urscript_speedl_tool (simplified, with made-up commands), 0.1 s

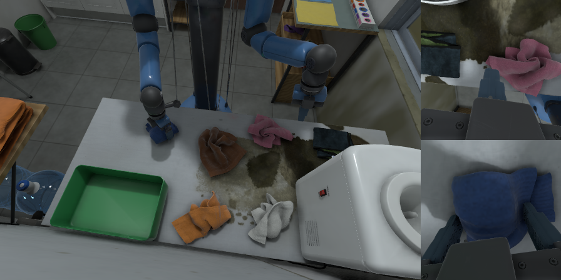R -197 767 446, -1 100 0, -67 0 75, 93. L 348 587 402, 15 97 -20, -93 20 29, 0. Base. Camera 1540, 2 89 46, 100 -2 0

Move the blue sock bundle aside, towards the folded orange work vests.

right: speedl(in_tool([0.001, -0.002, 0.008, 0.00, 0.00, 0.00]), a=5)
right: rq_move(3)
left: speedl(in_tool([0.000, 0.000, 0.000, 0.00, 0.00, 0.00]), a=5)
left: rq_move(255)
set_base([0.000, 0.000, 0.00])
